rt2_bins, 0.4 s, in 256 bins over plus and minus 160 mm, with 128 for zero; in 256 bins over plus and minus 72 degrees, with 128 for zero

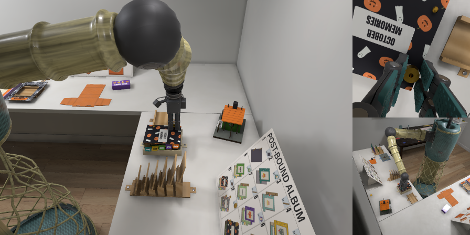R 697 -344 938, 0 0 -100, 69 73 0, 21. Base. Camera 178 -928 1603, 52 58 -63, 73 -68 -1

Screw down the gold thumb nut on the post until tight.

0 128 128 128 128 128 49 214 128 128 128
